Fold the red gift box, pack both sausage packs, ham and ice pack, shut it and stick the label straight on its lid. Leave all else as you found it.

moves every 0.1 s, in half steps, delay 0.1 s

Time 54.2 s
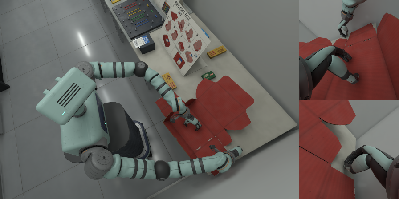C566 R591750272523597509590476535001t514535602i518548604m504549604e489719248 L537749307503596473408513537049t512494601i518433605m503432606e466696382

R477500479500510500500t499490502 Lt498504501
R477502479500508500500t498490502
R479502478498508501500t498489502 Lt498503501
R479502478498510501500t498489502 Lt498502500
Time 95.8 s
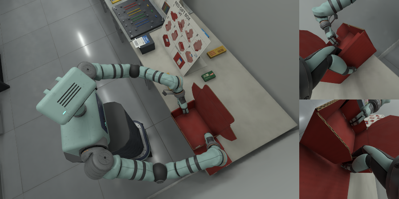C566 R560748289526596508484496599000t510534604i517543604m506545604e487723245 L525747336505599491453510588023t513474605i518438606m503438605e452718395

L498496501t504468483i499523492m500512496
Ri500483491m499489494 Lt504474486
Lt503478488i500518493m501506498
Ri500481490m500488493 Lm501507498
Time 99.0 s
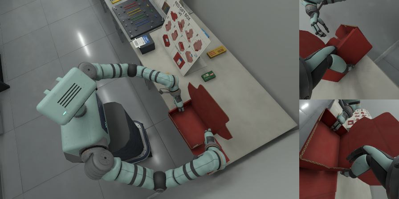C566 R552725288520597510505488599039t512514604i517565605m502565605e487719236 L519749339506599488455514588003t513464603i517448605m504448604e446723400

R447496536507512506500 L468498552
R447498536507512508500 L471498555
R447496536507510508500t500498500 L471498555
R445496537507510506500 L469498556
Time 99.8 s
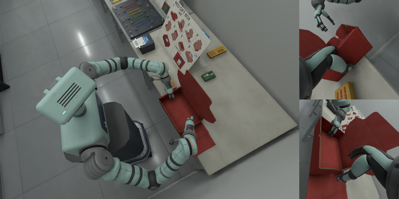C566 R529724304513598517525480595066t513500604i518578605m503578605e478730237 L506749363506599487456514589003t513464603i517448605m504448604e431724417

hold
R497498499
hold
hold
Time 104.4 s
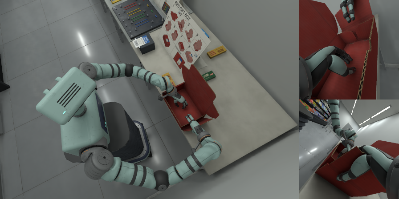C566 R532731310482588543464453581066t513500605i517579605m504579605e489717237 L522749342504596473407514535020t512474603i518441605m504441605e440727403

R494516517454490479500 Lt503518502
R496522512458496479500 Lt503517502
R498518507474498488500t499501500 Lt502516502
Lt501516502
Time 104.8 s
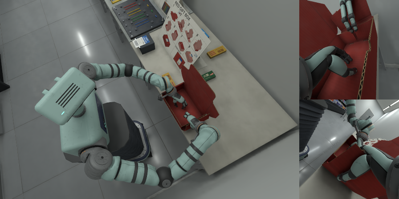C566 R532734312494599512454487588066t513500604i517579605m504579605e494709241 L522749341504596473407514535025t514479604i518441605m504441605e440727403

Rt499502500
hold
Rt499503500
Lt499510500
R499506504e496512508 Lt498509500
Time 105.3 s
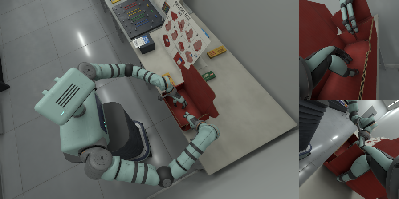C566 R532735312495599510454489588068t513499604i517579605m504579605e494708242 L522749341504596473407513535030t515483605i518441605m504441605e440727403

Rt499504501e489530523
Rt499505501e483546540 Lt497508501
Re480550550 Lt497507501
Re480546556
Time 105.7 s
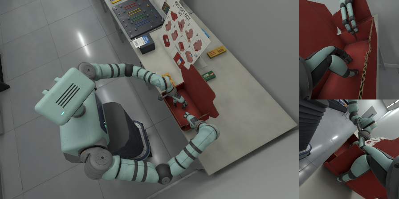C566 R532734312495599511454488588068t513499604i517579605m504579605e492716249 L522749341503596473407513535030t515483605i518441605m504441605e440727403

Rt498505501e479538559 Lt496506501
Rt498506501e478530561
Re482522551 Lt495505500
Rt499506500 Lt495504500
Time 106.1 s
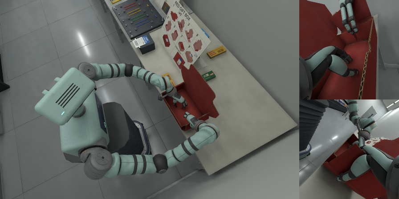C566 R532734312495599511454488588067t513499605i517579605m504579605e489721258 L522748341503596473407513535029t514483605i518441605m504441605e440727403

Rt499506500
Lt495504500
Lt495503500
R499506503
R502486499 Lt495502500
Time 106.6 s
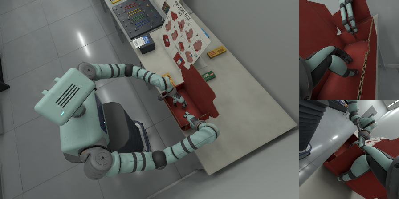C566 R532734312495599510454489588066t513500604i517579605m504579605e488722261 L522749341503596473407513535029t514483605i518441605m504441605e440727403

R505458492e522468466 Lt494502500
R509438484501504502500e529454451 Lt494501500
R508428476500510500500t500501500
R509428471498516501500t500499500 Lt493500500
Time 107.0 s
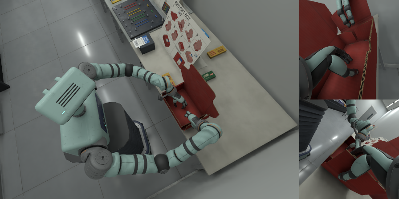C566 R533727311495599510455489589062t512504605i517579605m504579605e492716255 L522749341503596472407513535029t515483605i518441605m504441605e440727403

R510432469499522498500t500498500 Lt493499499
R510452462506528498500 Lt493499499
R510472458513534500500t501498500 Lt492499499
R510490456517540500500t501498500e472542470 Lt492498500
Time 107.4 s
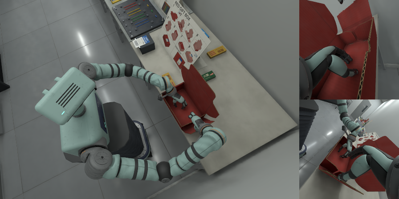C566 R535713303498599512470488595063t512503605i517579605m504579605e494711246 L521749341503596472407513535028t514482604i518441605m504441605e440727403

R507500455521544499500t501498500e461556476
R508504457521546499500e456560480
R508504459521546499500t500499500e457556486 Lt492497499
R509504461521546499500e456554495
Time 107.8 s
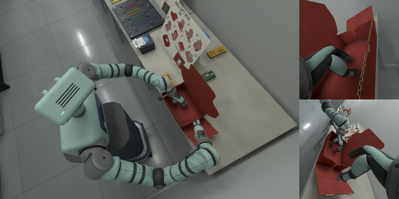C566 R537712293507596528506472596065t513501605i517579605m504579605e484725239 L521749341503596472407513535028t513482605i518441605m504441605e440727403

R510504462521544499500 Lt492497499
R508504465523544498500 Lt492496499
R509504467521544499500
R507502478515530499500
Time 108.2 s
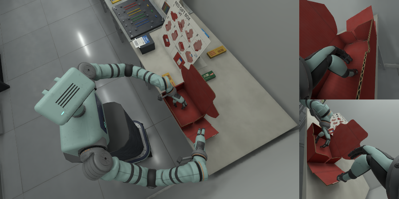C566 R539713285518591538533458585066t512500605i517579605m504579605e476733239 L521749341503596472407513535028t513482604i518441605m504441605e440727403

R502500493504512499500 Lt492495499
hold
R501498504
hold
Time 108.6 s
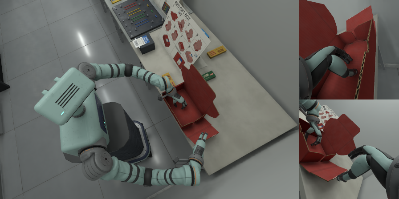C566 R540713282524588540544453576066t512500605i517579605m504579605e472737240 L521749341503596472407513535026t512480604i518441605m504441605e440727403

Lt493496500
hold
R501500504
Lt495499500
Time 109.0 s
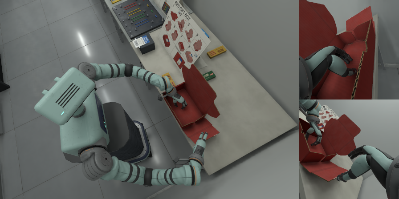C566 R540713282524588540544453577066t512500605i517579605m504579605e472737240 L521749341503596472407513535024t511478605i518441605m504441605e440727403

hold
Lt496501499
hold
R489510493506502498500e481518511 Lt496502500
R458540479516508490500e428556524 Lt497502500
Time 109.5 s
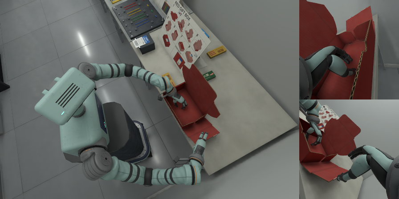C566 R540713282524588541544453576066t512500605i517579605m504579605e472737240 L522749341503596473407513535024t511478604i518441605m504441605e440727403

R435564466524514485500e380578522
R428574460525516482500e358570507 L499516503t497502500
R438580465525514482500e354550498 Lt497503501
R458588477524510483500e370530499
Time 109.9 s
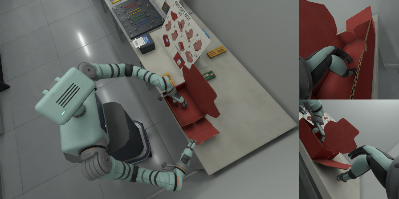C566 R527727275539576552544435562066t512500605i517579605m504579605e450751244 L522749341504596473407513535024t512478604i518441605m504441605e440727403

R477596489522508484500e397516504 Lt497504501
R493604498522506484500e427508503 Lt498505501
R511590507517504488500e464502496
R537548519508504493500e511496483
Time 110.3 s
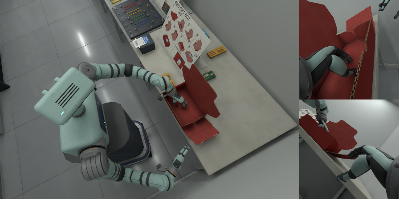C566 R524748274550561561539421547066t512500605i517579605m504579605e426755245 L522749341504596472407513535024t512478604i518441605m504441605e440727403

R553510529e542492474 Lt498506501
R557496534498500501500e554490474
R548486533e551492483
R528464524498496501500e539492484 Lt498506501
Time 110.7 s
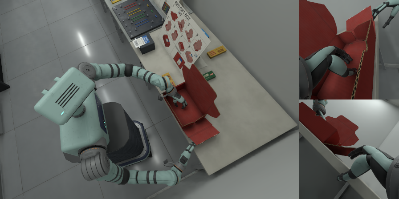C566 R535752280552559562538419545066t512500605i517579605m504579605e433754240 L522749341504596473407513535025t512478604i518441605m504441605e440727403

R511446517494490502500e536488476
R504442524492480503500
R506442534493468505500 Lt498507501
R509446543491458505500
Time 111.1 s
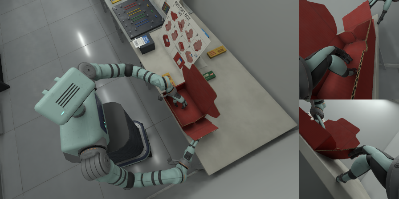C566 R537741285544562565534422552068t513498604i517579605m504579605e441751235 L522749341504596473407513535025t512478604i518441605m504441605e440727403

R510454550491454503500 L498516501t499507502
R510462552492454503500 Lt499507502
R508470552492454503500
R509476554490452502500i501501500 Lt499507501
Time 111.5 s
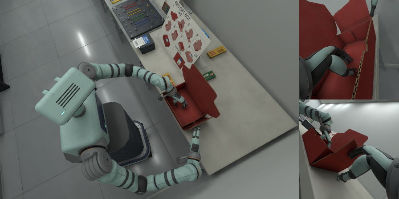C566 R539733296518567572516426565066t513500605i517578605m504579605e461742230 L522749341504596473407513535025t512479605i518441605m504441605e440727403

R508480552487454500500 Lt499508501
R509486548485456499500i501502500
R508492544482456498500
R508496544480458497500 Lt499508501
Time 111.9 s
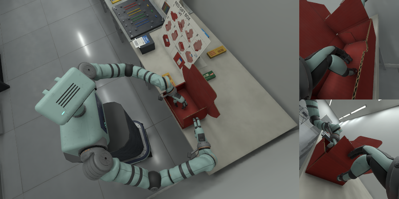C566 R540730307493574567491433574066t513500605i518577606m504579605e479729236 L522749341504596473407513535025t512479605i518441605m504441605e440727403

R504500541475464494500
R500504536467472491500i500503500 Lt500508501
R496508531461478487500i499503499
R495510527458484483500i499503499
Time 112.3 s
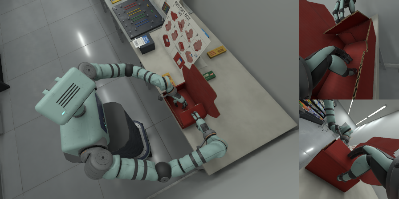C566 R540731315482589543466453582066t513500605i518579606m504578605e494713249 L522749341504596473407513535025t512479605i518441605m504441605e440727403

R495512521457488482500i499500500 Lt500509500
R495518515456494480500i500499500
R497520510463498481500
R499510503481500490500
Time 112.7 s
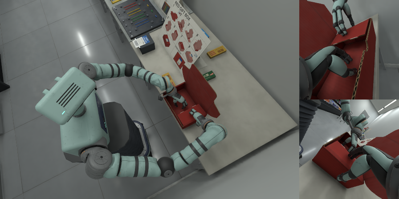C566 R540735317494599513457485589066t513500605i518579605m504579605e496708253 L522749342504596473407513535025t513479603i518441605m504441605e440727403

Lt499509502
hold
hold
R496504506502500493500t500504500i500494500m500496500
R493508509503500484500m500495500
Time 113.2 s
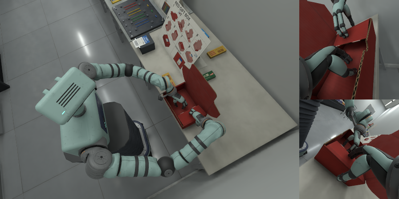C566 R540735317495599511457488589067t513500605i518579605m504579605e496707253 L522749342504596473407514535025t513479604i518441605m504441605e440727403

R493510509504502482500t500504500i500494500m500495500
R495510508504502482500t500504500i500494500m500495500
R495512508503502484500t500504500i500494500m500495500
R495514508501502485500t500504500i500494500m500495500
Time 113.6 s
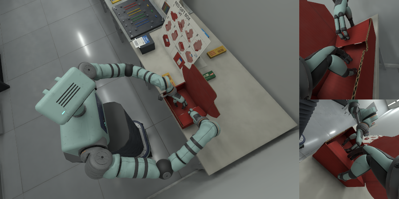C566 R539737319508599514456491589056t513505605i518572605m504574605e494713250 L522749342504596473407514535025t513479604i518441605m504441605e440727403

R498518505495500487500t500504500i500500501m500495500
R500522500490500491500t500504500m500495500 Lt500510502
R501526497488500491500t500504500m500495500
R501526496486500492500t500504500m500501500
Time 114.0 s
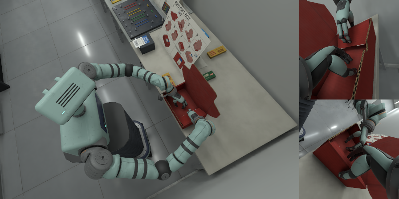C566 R539741320517598511456498590047t513509605i518570606m504568605e492716249 L522749342504596473407514535025t513479604i518441605m504441605e440727403

R502524495487500494500t500500499i500502500
R502520495490500495500t500506499i500497499m500497499
R502514495 Lt499511501
R502508495t500506500i500496500
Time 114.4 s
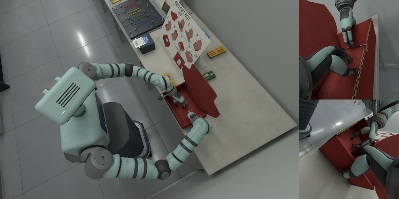C566 R539747319522597502456508590042t513513604i518569605m504567605e491717249 L522749342504596473407514535025t513479605i518441605m504441605e440727403

R502506495i500497500m500496500
R504504492505500502500i500497500
R504502492510500505500i500497500
R504496492510502505500t500503500i500495500m500494500
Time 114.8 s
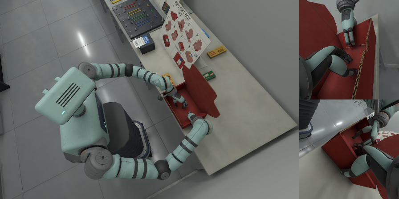C566 R540748317521598504456505590036t513518604i517567605m503565605e491717248 L522749342504596472407514535025t513479604i518441605m504441605e440727403

R504494492510502505500t500504500m500495500 Lt499511501
R504492492513500506500t500504499m500495499
R502492493513500506500t500505499i500495499m500494499
Rt501505499i500494499m500493499 Lt499512501
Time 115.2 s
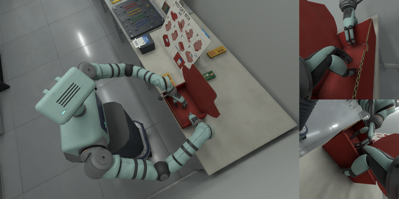C566 R540747316517598512456497590030t513521604i517564605m503563605e490718247 L522749342504596473407514535025t513479604i518441605m504441605e440727403

R501498496t501505499i500494499
R500498500t500506499i500494499m500493498 L500498500
Rt500506499i500493499m500492498
Rt500508498i500493499
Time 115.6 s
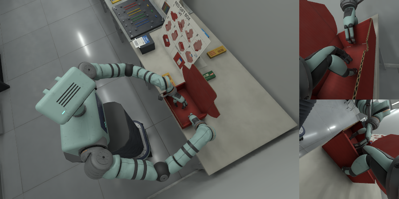C566 R541747316516598515457494590023t513524603i518561605m503560605e490718247 L522748342503596473407513535032t513485605i518441605m504441605e441726403

Rt501510498i500493499m500493499 Lt499504500
Rt501511497i500492498m500492498 Lt499502500
R497498499t501513496i500491498 Lt499501500
R499498496503500501500t501514496i499491498m501491498 L496508499t499500500
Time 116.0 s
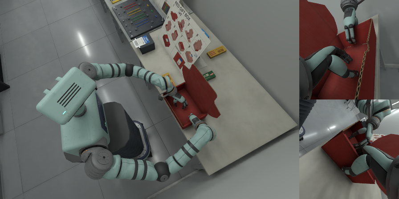C566 R541747316516598515457494590022t513524604i518559605m503559606e490718247 L522748341504596472407514535032t513486605i518441605m504441605e441726403

R500498494505500502500t501515495i499490498m501491497 L494516500t499499500
R502496493508500504500t502516495m500490497 L494520500t499498500
R504494492510500505500t502517494i500488497 Lt499498500
R504494494508500504500t502518494i500487497m500488496 L497518499t498499500
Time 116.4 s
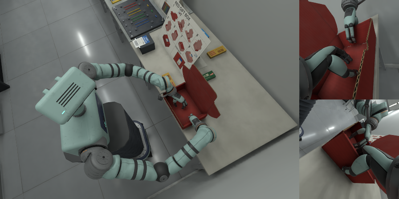C566 R541747315514597519457489589021t513526603i517559605m503559606e489719246 L522749342504596472407514535029t513482604i518441605m504441605e440727403

Rt502519493i500486496 Lt498499501
Rt502521493m501488496
Rt502522492i499486496m501488496
Rt502523491i499486496m501488496
